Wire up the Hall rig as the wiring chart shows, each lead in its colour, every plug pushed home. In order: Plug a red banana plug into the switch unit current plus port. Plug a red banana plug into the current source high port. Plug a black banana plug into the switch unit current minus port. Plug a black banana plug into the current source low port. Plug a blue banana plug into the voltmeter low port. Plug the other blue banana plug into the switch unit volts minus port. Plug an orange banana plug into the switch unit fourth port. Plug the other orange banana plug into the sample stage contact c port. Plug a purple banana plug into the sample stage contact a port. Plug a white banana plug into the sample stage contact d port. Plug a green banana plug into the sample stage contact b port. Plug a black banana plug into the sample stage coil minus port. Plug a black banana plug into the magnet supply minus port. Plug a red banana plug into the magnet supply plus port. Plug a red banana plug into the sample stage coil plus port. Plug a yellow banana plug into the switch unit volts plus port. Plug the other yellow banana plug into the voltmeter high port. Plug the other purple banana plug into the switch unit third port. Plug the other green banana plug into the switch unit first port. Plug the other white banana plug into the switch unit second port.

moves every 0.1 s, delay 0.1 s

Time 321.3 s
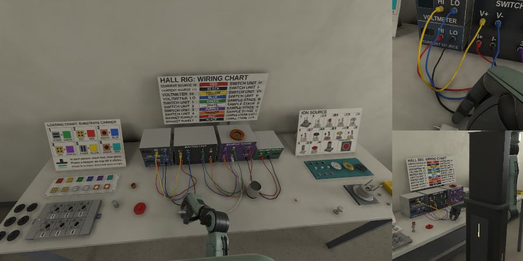C542 R483706331450586496495501600010t520535649i521576650m508553590r487549580e510669219 E586542

Rt499505500i500493500
Rt499504500i501493499
Rt499505500i501493500
Rt499500500i501496500
Rt499506498i501493497m500500499r500500499
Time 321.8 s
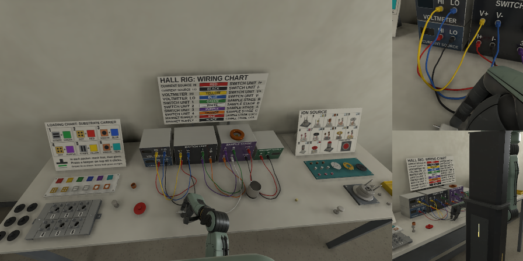C542 R483705331450586496495501600002t521539649i522568651m508553590r487549580e510669219 E586542

Rt500513495i502487494m500499496r500500496
Rt501519494i503483493
Ri503484494m500500496r500500496
R500499500t500517495m500500496r500500497
R501493500m500500496r500500497
